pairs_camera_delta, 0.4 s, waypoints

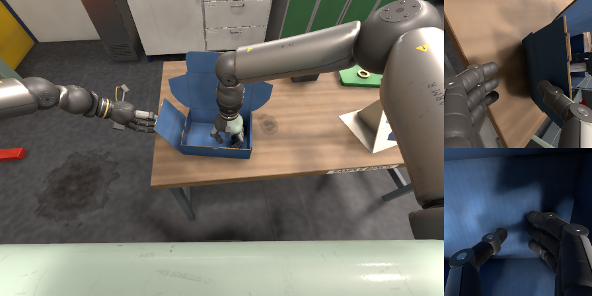R 19 -27 715, -1 52 85, 100 6 -3, 28, tips 0 -24 145, 23 22 147, 0 21 147, -23 21 146. L -235 -89 686, 70 17 69, 71 -8 -70, 54, tips 0 37 145, 23 -35 147, 0 -35 147, -23 -35 147. Base. Head -1 58. Camera 612, 0 -53 -85

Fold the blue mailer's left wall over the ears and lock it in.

R: position x=+2 y=+12 z=+10 rotation rx=-0.6 ry=+0.3 rz=-0.3 grip=+2 thumb thumb_x=+0 thumb_y=+2 thumb_z=-1 index index_x=+0 index_y=+4 index_z=+2 middle middle_x=+0 middle_y=+5 middle_z=+2 ring ring_x=+0 ring_y=+4 ring_z=+3 | L: position x=+73 y=-6 z=-17 rotation rx=-1.9 ry=-3.1 rz=+1.0 grip=+1 thumb thumb_x=+0 thumb_y=+0 thumb_z=+0 index index_x=+0 index_y=+1 index_z=+0 middle middle_x=+0 middle_y=+0 middle_z=+0 ring ring_x=+0 ring_y=+0 ring_z=+0 | base forward=+0 left=+0 turn_left=+0.0
